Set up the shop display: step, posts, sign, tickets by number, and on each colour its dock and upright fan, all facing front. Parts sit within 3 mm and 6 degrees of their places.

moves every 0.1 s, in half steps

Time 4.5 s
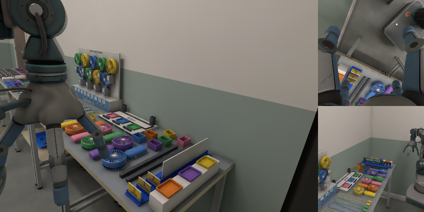C518 R455562330500600500449500586160t500407658i593500658m500593658r407500658e389506345

hold
R500496500
R500482500e500484500
R500466500e501464498
R500450500e499454502
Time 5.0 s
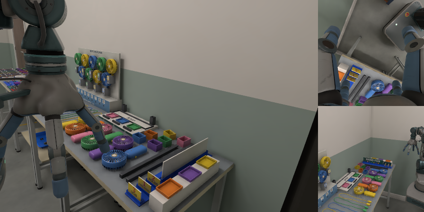C518 R455557329500600500449500586160t500407658i593500658m500593658r407500658e389502345

R500442500e494454508
R500442500e494454508
R500450500e498456504
R500452500e502456501
R500452500e503456499
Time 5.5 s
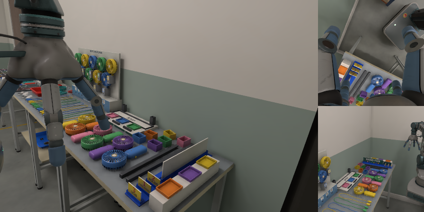C518 R455543329500600499449501586160t500407658i593500658m500593658r407500658e388489347

R499458502e506456494
R500472500e510462490
R501488498e507482490
hold
R499502502
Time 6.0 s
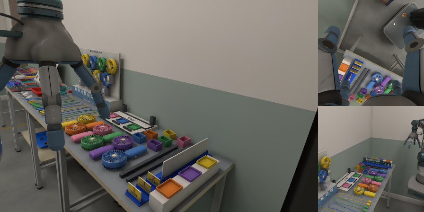C518 R455538329500600500449500586160t500407658i593500658m500593658r407500658e389482345

hold
hold
B501500501
B509500507
B523500517
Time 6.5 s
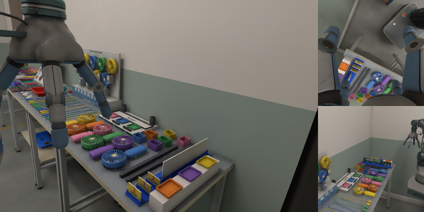C518 R457538332501600500448500585160t500407658i593500658m500593658r407500658e391482346

B538501527
B549502536
R502500504 B556502539
B557502539
B553502536
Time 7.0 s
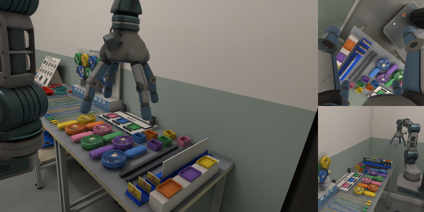C518 R484539366500600500436500577160t500407658i593500658m500593658r407500658e414482368

B545501531
B533501521
B518500512
R497498495
hold
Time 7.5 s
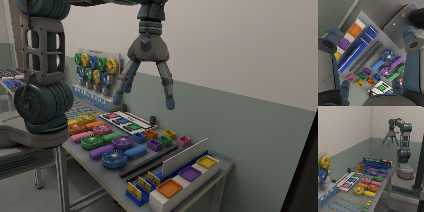C518 R494538380500600500432500573160t500407658i593500658m500593658r407500658e427482382

hold
hold
hold
hold
R510506501500510500500t500506500i494500500m500494500r506500500e528506453
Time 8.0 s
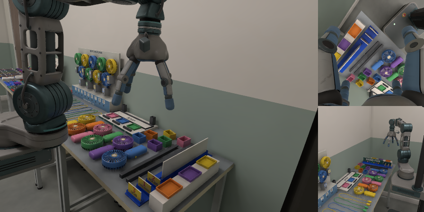C518 R494538380500600500433500574160t500407658i593500658m500593658r407500658e426482382

R516514503500520500500t500512500i488500500m500488500r512500500e550514425
R517524498500528500500t500511500i489500500m500489500r511500500e552522431
R523536506503544500500t500511499i489500499m500489499r511500499e549532447
R533546514503556500500t500511500i489500500m500489500r511500500e547542459
R539552509502564501500t500511500i489500500m500489500r511500500
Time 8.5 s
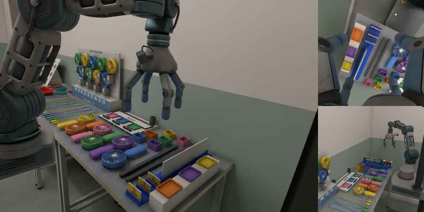C518 R501547381500600500465500594130t500426658i575500658m500575658r425500658e439489366

R541552511502568501500t500512500i488500500m500488500r512500500
R542550515501568498500t500511500i489500500m500489500r511500500
R542550512501568498500t500505500i490500500m500490500r510500500
R542550509501568498500t500504500i496500500m500496500r504500500
R544548510500568500500t500501500i499500500m500499500r501500500
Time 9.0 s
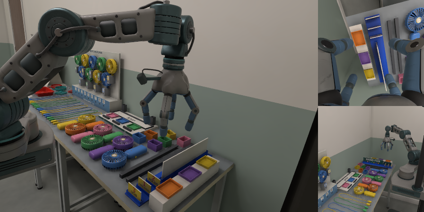C518 R512560385499600500527500596105t500438658i562500658m500562658r438500658e449502365

R544548510498568499500t500510499i487500499m500487499r513500499
R544548510498568499500t500502500i498500500m500498500r502500500
R542550509500568497500t500509499i485500498m500485498r515500498
R544550510501568498500t500496500i505500500m500505500r495500500
R544550510500568500500
